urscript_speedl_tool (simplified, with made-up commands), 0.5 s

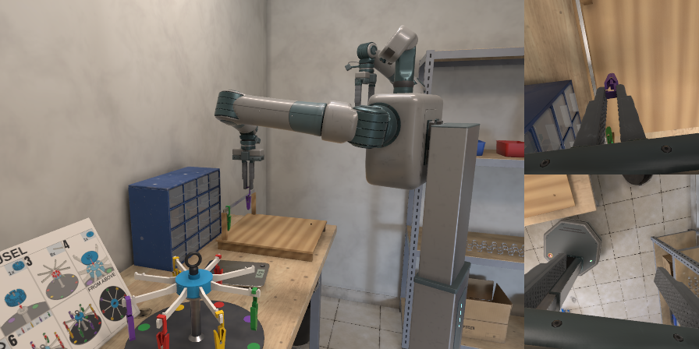R 468 23 1648, 0 100 0, 63 0 78, 128. L -61 349 1501, -1 100 0, 95 1 -31, 15. Base. Camera 571, 0 19 98, 100 0 0

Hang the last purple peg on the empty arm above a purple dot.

right: speedl(in_tool([0.000, 0.000, 0.000, 0.00, 0.00, 0.00]), a=5)
right: rq_move(0)
left: speedl(in_tool([-0.112, 0.034, -0.087, 0.00, 0.01, -0.45]), a=5)
left: rq_move(255)
set_base([0.000, 0.000, 0.000])
